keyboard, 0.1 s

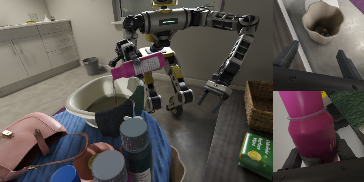R -8 199 521, 32 22 -92, 12 96 27, 58. L 308 446 590, -56 76 -32, -38 11 92, 80. Camera 980, -4 49 87, 100 8 0

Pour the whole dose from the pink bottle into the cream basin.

R> a2 r2 s1 l3 x7 L> d12 r7 w6
